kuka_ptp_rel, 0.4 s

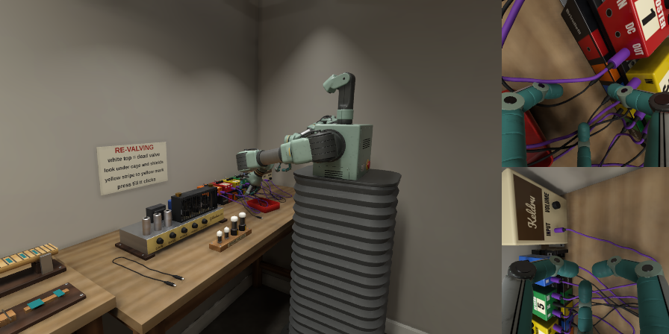R joints 116 58 -131 121 82 -88 -47, 516 -392 160, 46 -33 -82, -66 49 -57, 20, tips 0 -18 133, 16 9 132, -15 9 133. L joints 77 -2 -96 80 71 -96 -63, 592 -103 62, 57 -1 -82, 82 -2 57, 67, tips 0 40 143, 35 -21 142, -37 -24 144. Torso joints 423. Base. Camera -264 1154 482, 54 -83 -17, -84 -55 1

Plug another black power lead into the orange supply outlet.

R: PTP_REL {A1 -0.02, A2 -0.06, A3 0.00, A4 -0.03, A5 0.02, A6 0.00, A7 0.02}
L: PTP_REL {A1 1.32, A2 0.37, A3 0.43, A4 2.14, A5 2.02, A6 -2.09, A7 1.64}
L: GRIP(42.3)
L: SET_thumb({thumb_x 0.0, thumb_y -12.5, thumb_z -10.4})
L: SET_index({index_x -11.2, index_y 6.9, index_z -10.2})
L: SET_middle({middle_x 13.4, middle_y 14.0, middle_z -11.0})
